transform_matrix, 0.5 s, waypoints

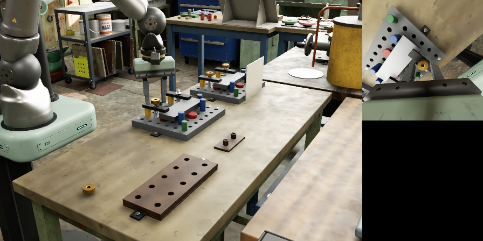R 395 184 80, 0 0 -100, -70 -72 0, 37. Base. Camera 1055 -666 483, -51 76 -40, 83 55 -2
matrix: 0.719 -0.695 0.001 0.395 -0.695 -0.719 0.001 0.184 0.000 -0.002 -1.000 0.080; gripper: 0.037
base: 0.000 0.000 0.000

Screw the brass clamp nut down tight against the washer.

matrix: 0.944 0.331 0.000 0.395 0.331 -0.944 0.003 0.184 0.001 -0.003 -1.000 0.080
